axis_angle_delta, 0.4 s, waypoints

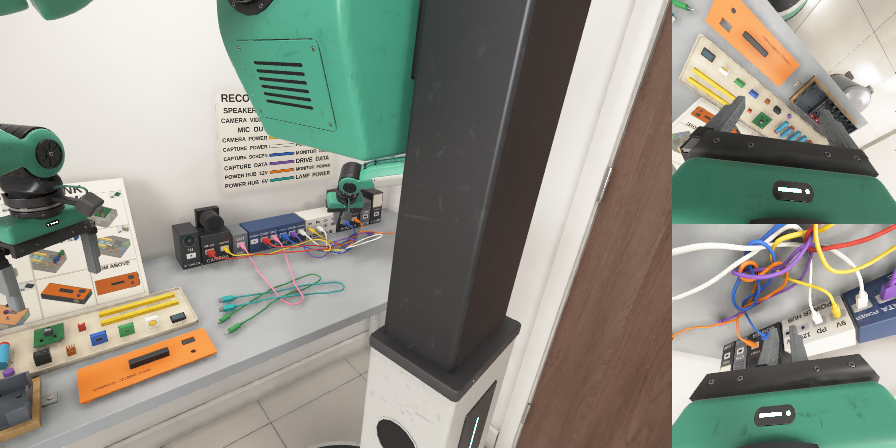R 501 -434 82, 45 -28 -85, 53 85 0, 16. L 368 341 212, 0 0 -100, -41 91 0, 110. Base. Camera -291 397 548, 64 -66 -39, -70 -71 5

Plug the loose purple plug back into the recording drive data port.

right position: -1.4 1.1 0.0; rotation: 0.01 0.02 -1.00 25.0
left position: 0.0 0.0 0.0
base: 0.0 0.0 0.0
